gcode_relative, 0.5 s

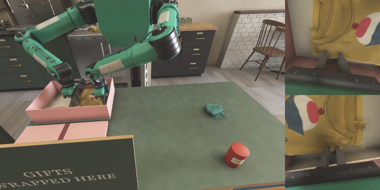R 464 -225 22, -2 4 -100, 96 27 -1, 18. L 439 -47 26, -4 8 -100, -96 -27 1, 30. Base. Camera 985 304 541, -77 -18 -61, -21 98 -2

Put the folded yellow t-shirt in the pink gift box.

T1 G91 G1 X-0.9 Y-0.7 Z0.1 A0.2 B-0.1 C0.0 S12.2
